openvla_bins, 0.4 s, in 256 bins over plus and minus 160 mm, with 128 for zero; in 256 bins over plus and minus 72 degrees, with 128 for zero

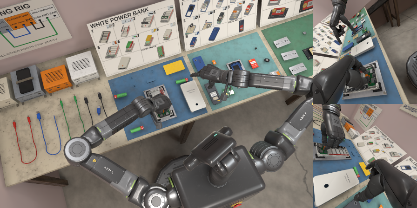R 213 -110 1286, -21 20 96, -84 -54 -7, 60, tips 15 -4 125, 15 98 126, 6 44 74, -10 40 66, -21 39 60. L 34 32 1302, 1 33 94, -82 54 -18, 0, tips 15 -37 124, 17 -56 126, 6 -44 71, -10 -40 63, -21 -39 57. Base. Camera 1279, -1 -33 -94

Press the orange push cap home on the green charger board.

128 128 128 128 128 128 160 128 128 128 128 128 128 128 128 128 128 128 128 128 128 128 128 127 125 128 128 128 0 128 126 128 128 128 128 128 128 124 128 128 124 128 127 125 128 128 128
